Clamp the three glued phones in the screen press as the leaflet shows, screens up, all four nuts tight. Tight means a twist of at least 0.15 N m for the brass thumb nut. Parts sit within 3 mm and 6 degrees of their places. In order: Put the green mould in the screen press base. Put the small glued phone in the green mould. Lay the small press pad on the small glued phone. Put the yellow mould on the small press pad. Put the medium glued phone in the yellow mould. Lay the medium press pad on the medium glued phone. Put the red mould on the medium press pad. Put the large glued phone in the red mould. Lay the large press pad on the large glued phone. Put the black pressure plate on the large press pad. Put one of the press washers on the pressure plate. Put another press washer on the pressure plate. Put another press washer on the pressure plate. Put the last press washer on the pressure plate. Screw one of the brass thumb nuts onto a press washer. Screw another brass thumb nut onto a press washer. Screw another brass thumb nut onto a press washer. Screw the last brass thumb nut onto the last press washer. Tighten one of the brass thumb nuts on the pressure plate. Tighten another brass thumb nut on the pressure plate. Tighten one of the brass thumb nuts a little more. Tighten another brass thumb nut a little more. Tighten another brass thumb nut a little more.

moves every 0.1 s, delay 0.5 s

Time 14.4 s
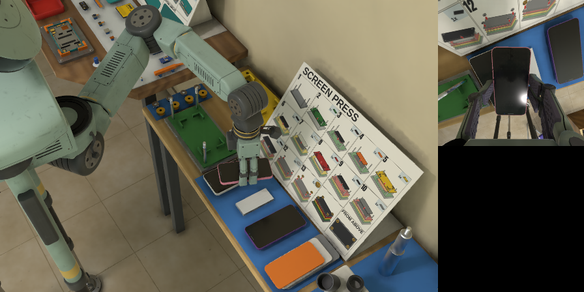C549 R513745448501600500504500400065e449688515

R472495542500531500500e447495504
R472505541500531500500e449500502
R475521536501527501500e458512503
R480535530501522501500e468524504
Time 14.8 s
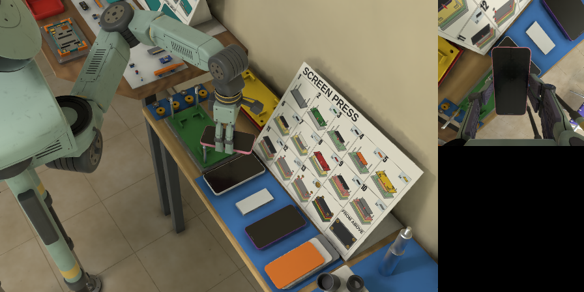C549 R502733466500600500461500408065e431690522

R488546519500515500500
R493548511500509500500
R497539505
R498525502
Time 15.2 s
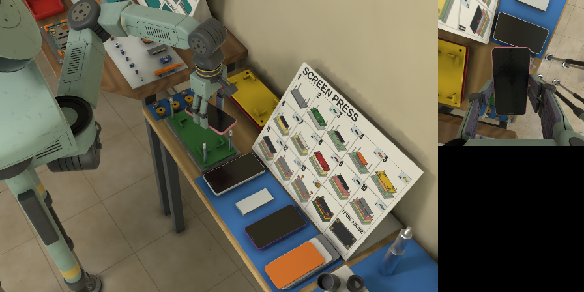C549 R491733483500600500425500434065e410691524

R500513500
R500504500500501500500
R500500500
R500500500500500500500
